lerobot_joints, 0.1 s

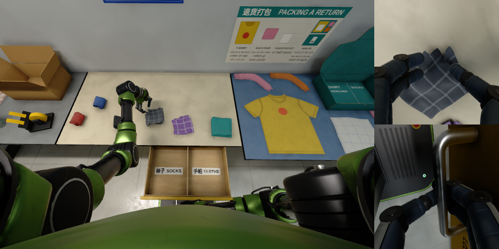R joints -96 -22 98 20 -75 91, 74 -4 704, 36 0 -93, 93 0 36, 0, tips 0 1 141, 12 3 146, -12 3 145. L joints 9 23 73 27 -70 131, 646 270 857, -5 3 -100, 80 -59 -6, 32, tips 0 25 145, 12 -24 147, -12 -24 146. Torso joints 678. Base. Head 0 62. Camera 97 0 1665, 47 0 -88, 0 -100 0
{"right_j1.pos": -95.7, "right_j2.pos": -21.8, "right_j3.pos": 97.6, "right_j4.pos": 19.6, "right_j5.pos": -74.7, "right_j6.pos": 90.9, "right_grip.pos": 0, "right_thumb_x.pos": 0.0, "right_thumb_y.pos": 1.0, "right_thumb_z.pos": 140.5, "right_index_x.pos": 11.5, "right_index_y.pos": 2.8, "right_index_z.pos": 145.6, "right_middle_x.pos": -11.5, "right_middle_y.pos": 3.3, "right_middle_z.pos": 145.2, "left_j1.pos": 9.2, "left_j2.pos": 23.0, "left_j3.pos": 72.6, "left_j4.pos": 26.9, "left_j5.pos": -70.3, "left_j6.pos": 131.1, "left_grip.pos": 25, "left_thumb_x.pos": 0.0, "left_thumb_y.pos": 25.2, "left_thumb_z.pos": 145.3, "left_index_x.pos": 11.5, "left_index_y.pos": -23.7, "left_index_z.pos": 146.6, "left_middle_x.pos": -11.5, "left_middle_y.pos": -24.2, "left_middle_z.pos": 146.4, "t1.pos": 678.1, "forward.pos": 0.0, "left.pos": 0.0, "turn_left.pos": 0.0, "pan.pos": 0.0, "tilt.pos": 62.1}

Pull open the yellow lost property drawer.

{"right_j1.pos": -95.9, "right_j2.pos": -21.8, "right_j3.pos": 97.7, "right_j4.pos": 19.5, "right_j5.pos": -74.8, "right_j6.pos": 91.1, "right_grip.pos": 0, "right_thumb_x.pos": 0.0, "right_thumb_y.pos": -8.0, "right_thumb_z.pos": 143.5, "right_index_x.pos": 11.5, "right_index_y.pos": 7.8, "right_index_z.pos": 147.6, "right_middle_x.pos": -11.5, "right_middle_y.pos": 8.3, "right_middle_z.pos": 147.2, "left_j1.pos": 9.2, "left_j2.pos": 22.9, "left_j3.pos": 72.7, "left_j4.pos": 27.0, "left_j5.pos": -70.3, "left_j6.pos": 131.1, "left_grip.pos": 26, "left_thumb_x.pos": 0.0, "left_thumb_y.pos": 25.2, "left_thumb_z.pos": 145.2, "left_index_x.pos": 11.5, "left_index_y.pos": -23.8, "left_index_z.pos": 146.5, "left_middle_x.pos": -11.5, "left_middle_y.pos": -24.3, "left_middle_z.pos": 146.4, "t1.pos": 678.1, "forward.pos": -0.2, "left.pos": -0.1, "turn_left.pos": 0.0, "pan.pos": 0.2, "tilt.pos": 62.1}
